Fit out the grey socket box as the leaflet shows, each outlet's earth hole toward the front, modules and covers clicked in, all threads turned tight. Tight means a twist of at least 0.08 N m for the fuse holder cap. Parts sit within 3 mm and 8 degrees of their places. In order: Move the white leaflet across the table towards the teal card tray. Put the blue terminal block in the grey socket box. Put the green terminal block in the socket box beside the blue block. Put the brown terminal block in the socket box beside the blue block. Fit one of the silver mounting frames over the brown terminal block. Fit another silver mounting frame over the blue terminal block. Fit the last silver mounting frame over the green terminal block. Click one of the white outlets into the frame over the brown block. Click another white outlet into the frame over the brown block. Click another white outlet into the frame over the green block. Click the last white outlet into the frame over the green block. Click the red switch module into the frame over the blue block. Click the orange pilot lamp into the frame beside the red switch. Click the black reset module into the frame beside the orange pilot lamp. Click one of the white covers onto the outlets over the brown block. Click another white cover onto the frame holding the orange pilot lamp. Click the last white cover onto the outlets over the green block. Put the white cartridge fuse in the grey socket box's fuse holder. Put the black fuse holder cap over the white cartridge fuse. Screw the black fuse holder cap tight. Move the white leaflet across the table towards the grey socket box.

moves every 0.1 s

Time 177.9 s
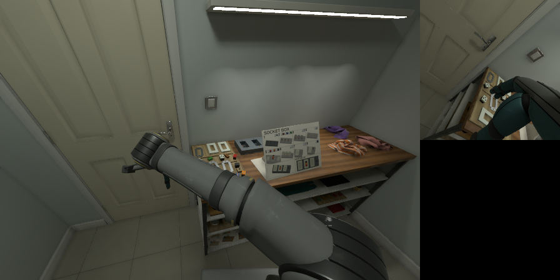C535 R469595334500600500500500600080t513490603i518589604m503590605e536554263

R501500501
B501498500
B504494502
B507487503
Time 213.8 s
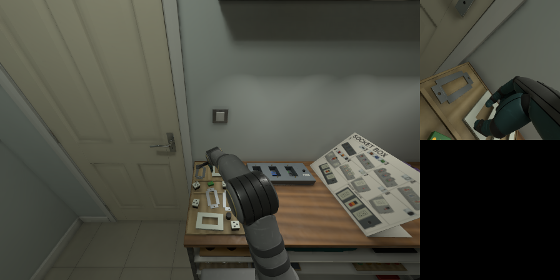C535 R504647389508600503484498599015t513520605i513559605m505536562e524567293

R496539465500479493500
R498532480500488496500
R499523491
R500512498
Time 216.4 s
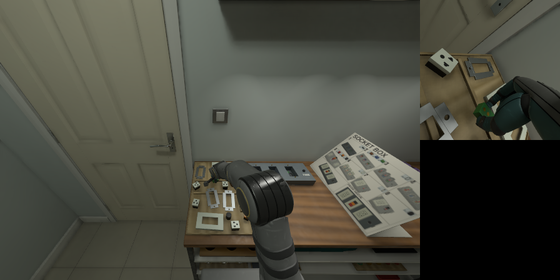C535 R511656381514599505467500594006t513526604i513553605m505536559e529565293

R570472511500506500500m500500497
R578485512500507500500
R581493513500507500500
R582498512500507500500m500500498
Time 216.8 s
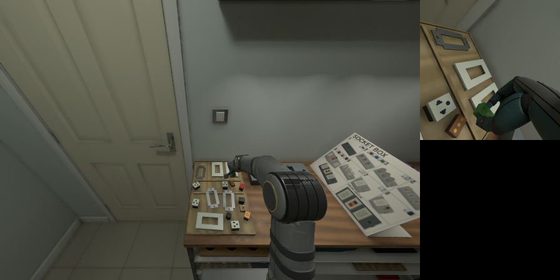C535 R537651385514599504475500597006t513526604i513553605m505536556e542562292

R582500513500507500500
R582500512500507500500
R581500513500507500500m500501498
R581499512500507500500
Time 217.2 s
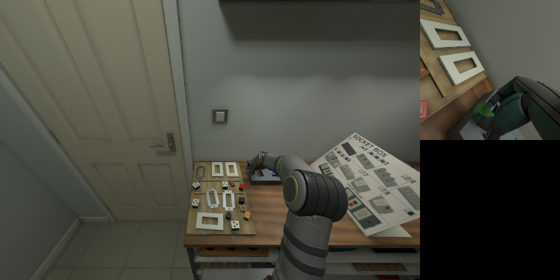C535 R564651389515599502482500598006t512526604i513553605m505537554e554566294

R581499513500507500500
R581500512500507500500
R581500512500507499500
R581500512501507499500
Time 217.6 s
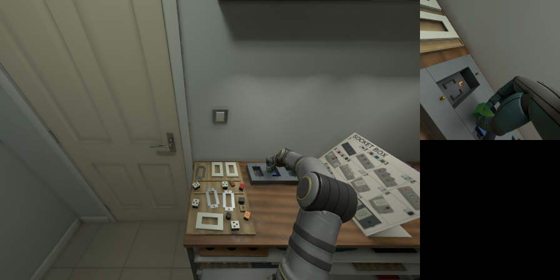C535 R588651392514599501489501599007t512526604i513553605m505538553e566572298

R580499512501507499500
R576500512501507500500
R568502510500506500500
R552510508500505500500
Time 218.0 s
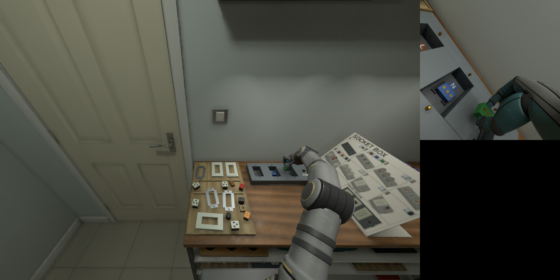C535 R616651397514599500498501600007t512526604i513553605m505538553e576585303

R535517505
R518516503501502499500
hold
hold
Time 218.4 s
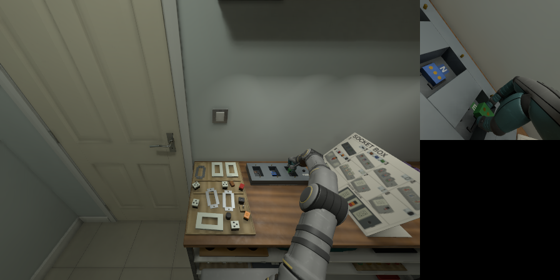C535 R623656398515599500500500600007t512526604i513553605m505538553e580594306

hold
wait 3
R499499501
hold
hold
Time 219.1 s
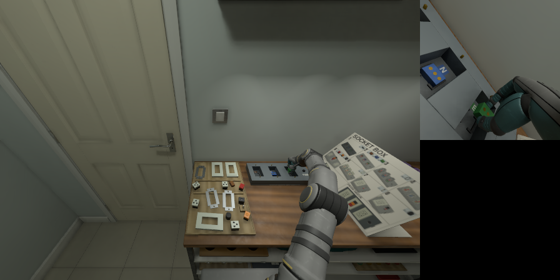C535 R623656398515599500500500600007t512526604i513553605m505538553e579593306

R500499500
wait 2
R500501500
R500504500
R500510500
R499514499500501500500
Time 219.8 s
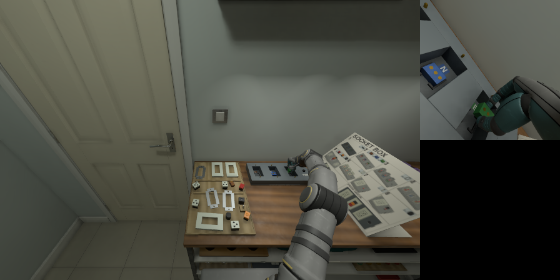C535 R623657398515599500500500600007t512526604i513553605m505538553e580594306

R499517499
R499518499500502500500
R500515500
R500511500
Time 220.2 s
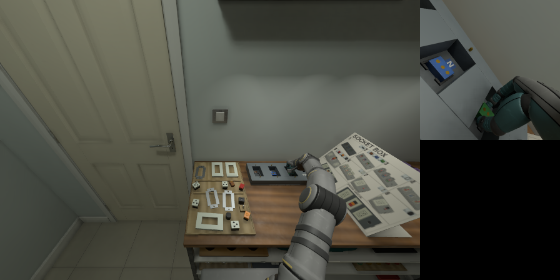C535 R622662398515599500502500600007t512526604i513553605m505538553e580595306

R501506501
R501503502
R502501501
R503501499
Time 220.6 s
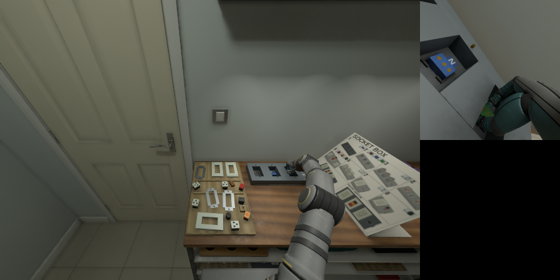C535 R623665398515599500502500600007t512526604i513553605m505538553e580597307

R502501498
R500501497
R498500498
R498501500
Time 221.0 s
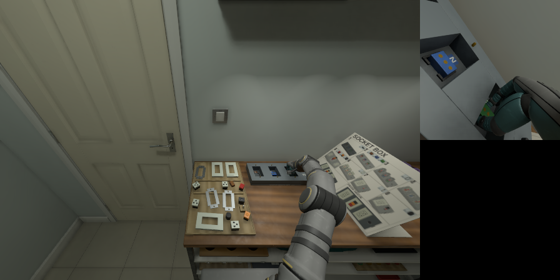C535 R623665397515599500502500600006t512526604i513553605m505538553e580596306

hold
R500501501
hold
hold
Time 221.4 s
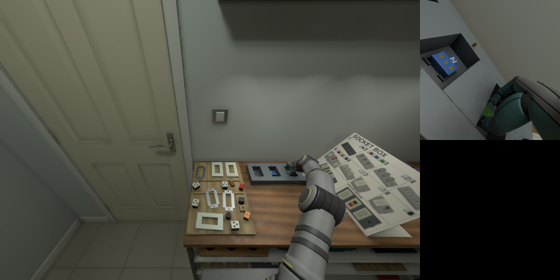C535 R623665398515599500502500600006t512526604i513553605m505538553e580597307

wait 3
R500501500
hold
hold
R500500500t501507498i501493498
Rt500499500i500499500
R500499500i500501500
R500498500t500499500i500502500
R500493500t500498500i500502500
R499486500500501500500t500497500i500502500
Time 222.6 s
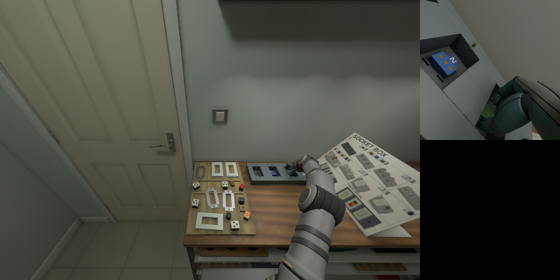C535 R623665397515599500502500600010t512524604i513556605m505538553e580596306

R493472499500503500500i500502500
R484460497500506501500t500497500m500499503
R466456493501513503500m500500505
R448460489501520505500i500501500m500500505
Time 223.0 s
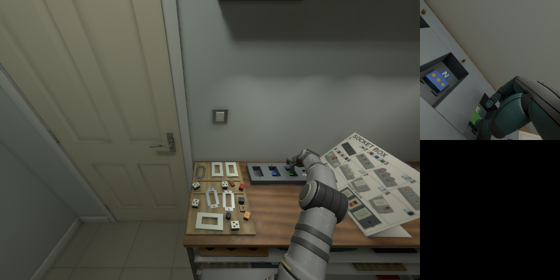C535 R618654397514599499509500600014t512521604i513558605m505537556e576587304

R431472486501527507500t501499500m500501504
R422484484501531508500m500501503
R418493482502533508500m500500502
R417497482503533508500m500500502
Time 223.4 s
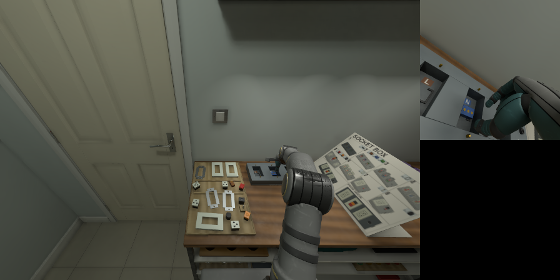C535 R597647392506600498536500593015t513520604i513559605m505538560e554571301

R416498481504533507500
R416500482505533507500
R415504482506533506500m500500501
R416510482506533505500
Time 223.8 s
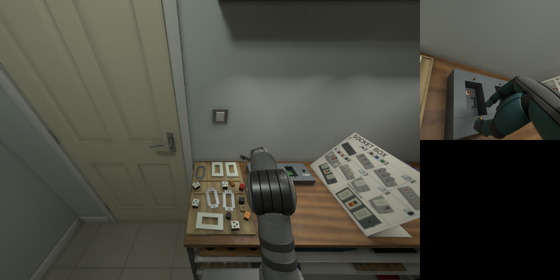C535 R565647385496600504572500570015t513520604i513559605m505537561e531566295

R420522483506532504500
R427532484505529503500m500499501
R443534488504523502500
R461528491503515501500
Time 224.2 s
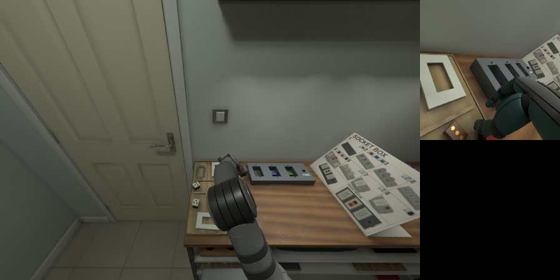C535 R540656380495599512591500541015t513520604i513559605m505537562e512572293

R480516496502508501500
R492508498
hold
hold
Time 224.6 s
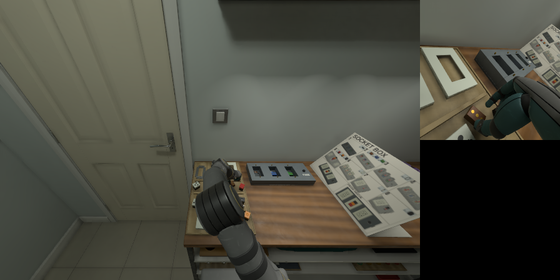C535 R535660379495599514594500534015t513520604i513559605m505536562e508575293

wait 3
R501499500
hold
hold
R502505501500502500500
R502510501500504500500
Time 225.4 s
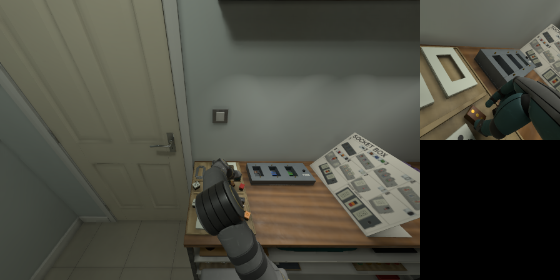C535 R535660379495599514594500534015t513520604i513559605m505536562e508575293

R502515501
R501514501
R501510501
hold
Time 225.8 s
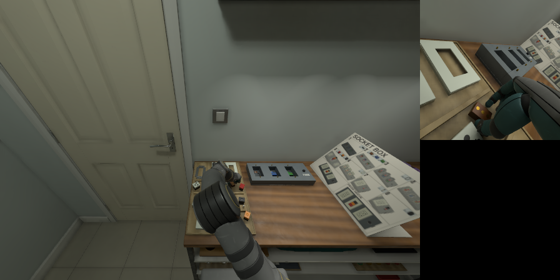C535 R535665379495599514595500531015t513520604i513559605m505536562e506578295

hold
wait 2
R501500500t500502500i500497500
Rt500505500i500495500
Ri500495500
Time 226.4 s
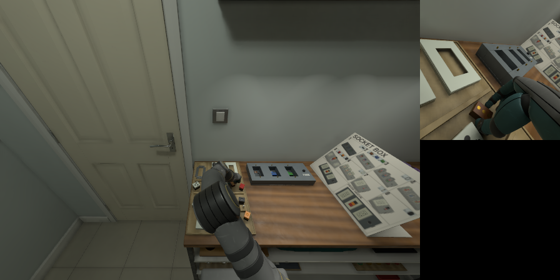C535 R535665380495599514595500531010t513523604i513556605m505536562e506578295

Rt500504500i500495500
Rt500504500i501494500
Rt500503499i501496499
R501495500t500508498i501491497m500500498
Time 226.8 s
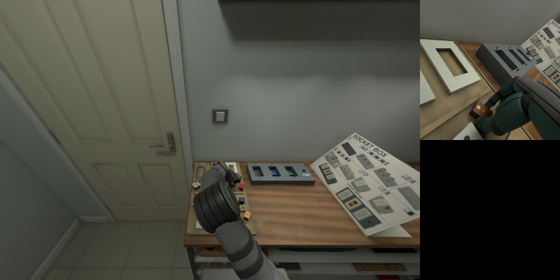C535 R535665380495599514595500531008t513524605i513553606m505536562e506578295

R502487501500499500500t501514495i502486494m500500497
R508472503500494500500t501515495
R515461507500487500500t501516495i502486495m500500497
R529459513500476500500m500500497
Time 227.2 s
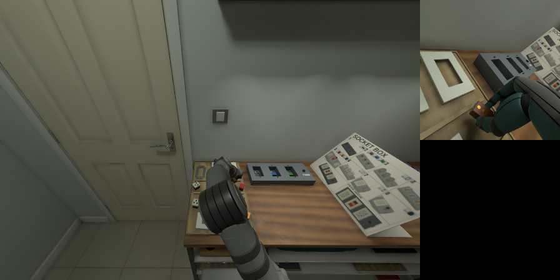C535 R538656381494599514592500540007t513525604i513552605m506537559e510574293

R540465518499466501500
R548477521500459501500m500500497
R550487522500456501500
R550494522501456500500e569493511
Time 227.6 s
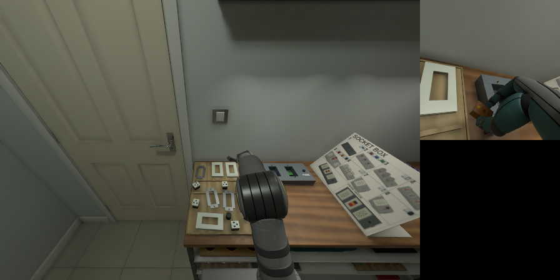C535 R552649387488599508564502577006t513525604i513552605m506537556e528566294

R549496523501458500500m500500498e570502513
R547500522501459500500e571511514
R546506522501460501500e574521516
R541512520502463501500m500501499
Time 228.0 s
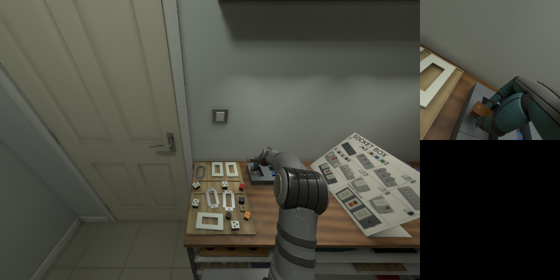C535 R566649394487599502527502596006t513525604i513552605m506537554e551568299

R533520516502472502500
R521521510502482502500
R510516505501491502500
hold
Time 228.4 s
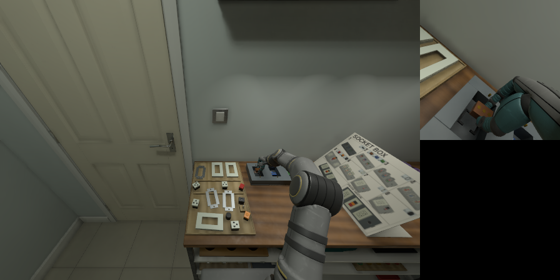C535 R575656398485599500501500600007t513525604i513552605m506538553e565577303

hold
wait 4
R499500500
hold
hold
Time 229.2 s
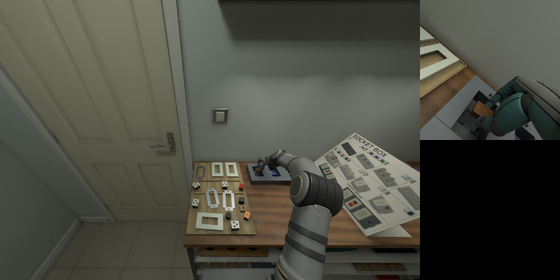C535 R575656398485599500500500600007t513525604i513552605m506538553e566577303

Rt502515495m500500499
hold
hold
R500502500
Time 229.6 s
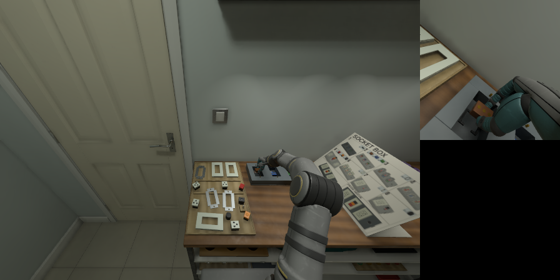C535 R575656398485599500500500600007t513525604i513553605m506538552e566577303

R500504500
R500509499499502500500
R500513499499503500500
R500517499499504500500
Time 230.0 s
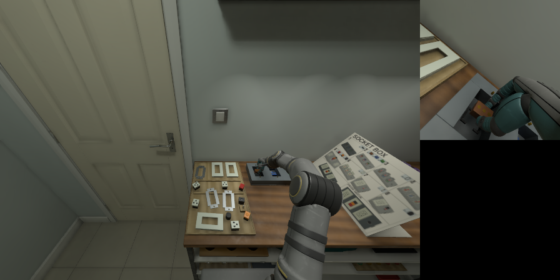C535 R575659398485599500502501600007t513526604i513553605m506538552e566578304

R500517500499504500500
R500515500
R500511501500502500500
R501506501
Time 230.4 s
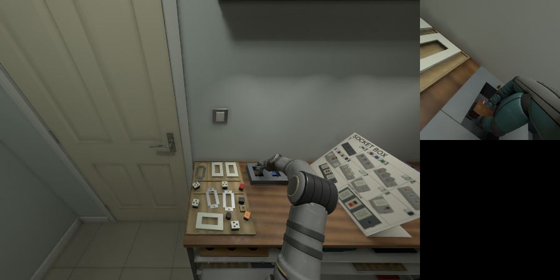C535 R575664398485599499506502600007t513526604i513553605m506538552e566580305

R502503502
R503501501
R503501499
R501501498
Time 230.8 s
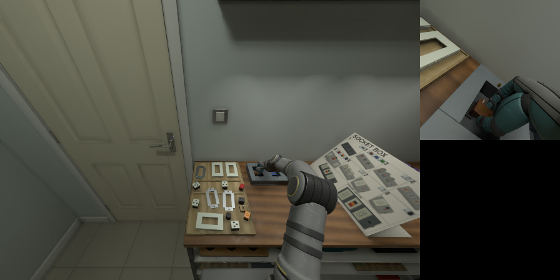C535 R575665398485599500506501600007t513525604i513553605m506538552e566581306

R499501497
hold
R499501500
hold
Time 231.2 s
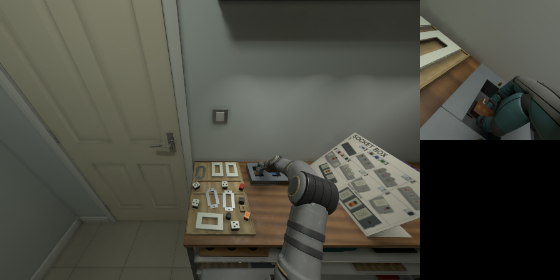C535 R575665397485599500506501600007t513526604i513553605m506538552e567580305

R500501501
hold
hold
hold
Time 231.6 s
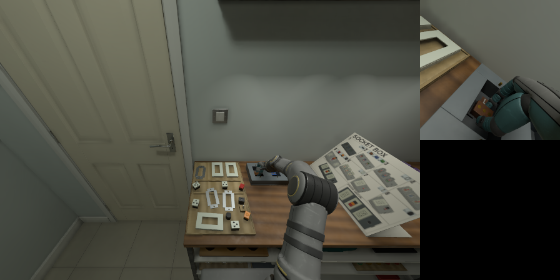C535 R575665398485599500506501600007t513526604i513553605m506538552e566581306

Rt501507498i501492498
R500499500t499500500i500499500
Rt500499500i500501500
R500498500t500499500i500502500
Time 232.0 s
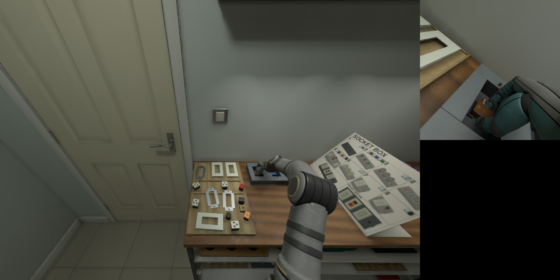C535 R575665398485599500506501600009t513524604i513554605m506538552e566580305

R500495500t500498500i500502500
R500489500t500498500i500503500
R500479500t500498500
R500469500i500502500m500499503
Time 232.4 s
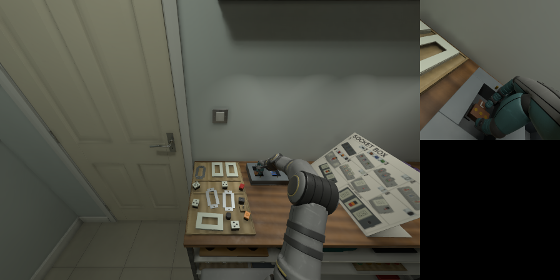C535 R575661398485599500506501600013t513522604i513557605m506537552e566579305

R500462500t500498500m500499506
R500462500i500501500m500499507
R500469500
R500478500m499500504
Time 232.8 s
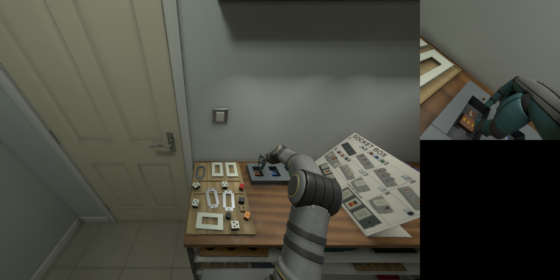C535 R575649398485599500506501600014t513520604i513559606m506536560e563575302

R500488500
hold
Rm500501501
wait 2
Rt500499500i500501500m500500501
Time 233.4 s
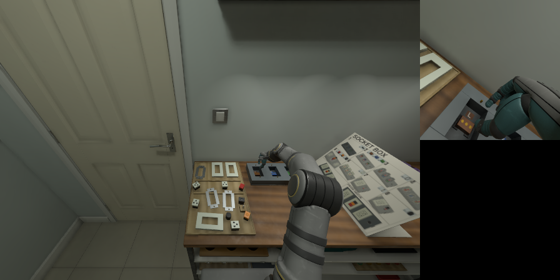C535 R575647398485599500506501600015t513520604i513559606m505537562e562574301

Rt500493501i500509501
Rt500482502i500520501
Rt500474500i500526499
Rt500476498i500521497
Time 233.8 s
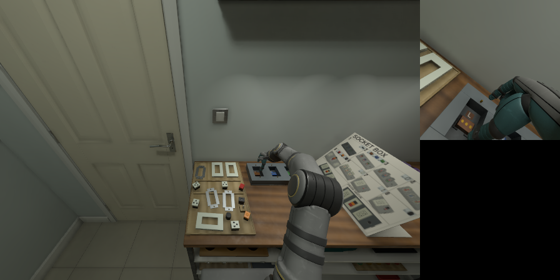C535 R575647398485599500506501600047t512500606i513582606m505537562e562574301

hold
hold
hold
hold
R494489502t500505501i500495501
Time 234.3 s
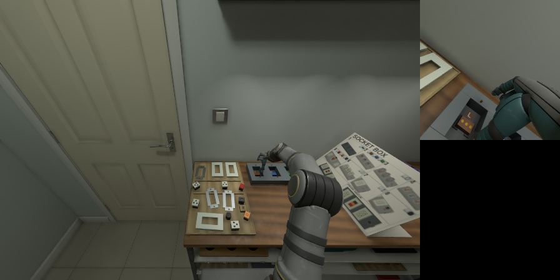C535 R575647398485599500506501600060t512490603i513589604m505537563e562574301

R485479503t500509499i500490498
R468475506500500499500t500512495i500489495
R452481509500501498500t500513488i500488488
R436490512500500497500t500511488i500489489
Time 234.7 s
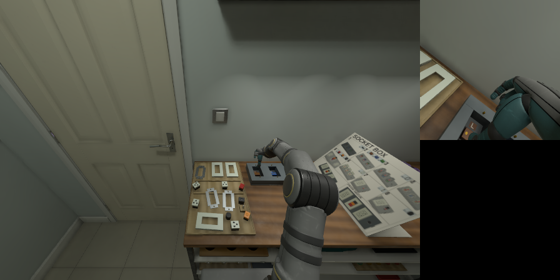C535 R566640399485599500506501600039t512503599i513575599m505537563e557571300

R427496514500500496500t501511491i501490492
R422498515500500496500t501511496i501490497
R421499515500500496500t501510498i501494499
R421499515500500496500t501504499i501495500
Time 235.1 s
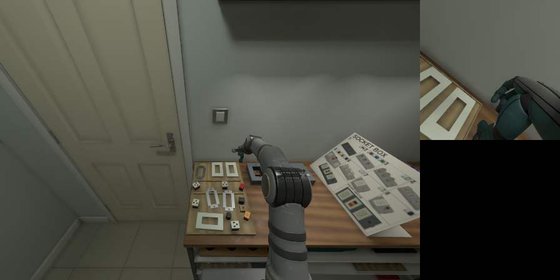C535 R541639404490599500507501600020t513516591i514562591m505537563e544571303

R421501515500500496500t500501500i500497500
R421504515500500496500
R421509515501501496500t500501500i500499500
R422519514501500496500t500499500i500499500
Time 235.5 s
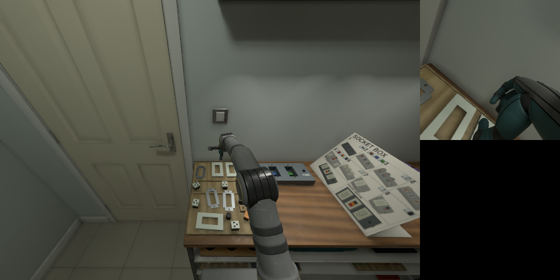C535 R518640409494600499507501600017t514518591i514559591m505537563e529577307

R425530514501500496500t500502499i500496499m500500499
R435541512501500496500t500501500i500499500m500500499
R448547509t500504499i500497499
R467547506t501501500i500502500m500500501
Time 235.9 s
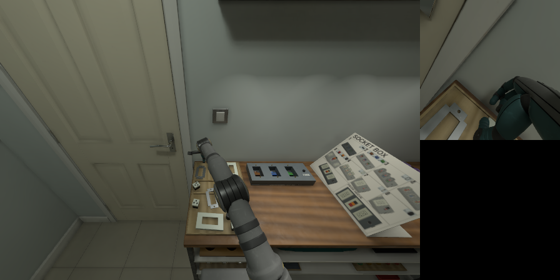C535 R492653413500600500507500600014t514520590i514557591m505537562e517594313

R482543503500500500500m500500501
R494533502t500499501
R499522501
R501511500
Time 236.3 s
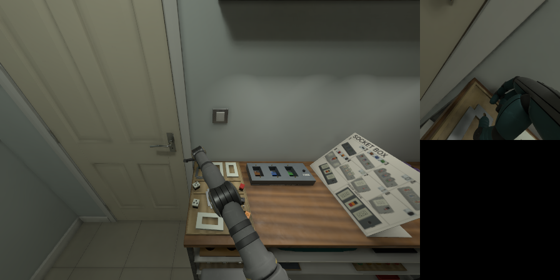C535 R487665414500600499507501600015t514520591i514559591m505537563e514603316

hold
hold
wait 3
R502499500
hold
